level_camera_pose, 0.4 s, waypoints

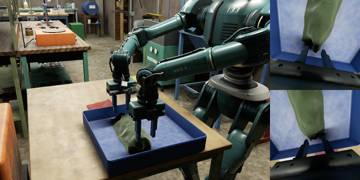R -50 447 916, 0 100 0, -91 0 -40, 44. L 43 447 714, -1 100 -1, 92 1 38, 44. Base. Camera 518, 1 37 93, 100 -2 0
R488612479500600500409500460044 L511612429499600499592501538044 B500500500

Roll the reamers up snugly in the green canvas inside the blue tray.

R488610470498600493409495460044 L503610436492600504592506538044
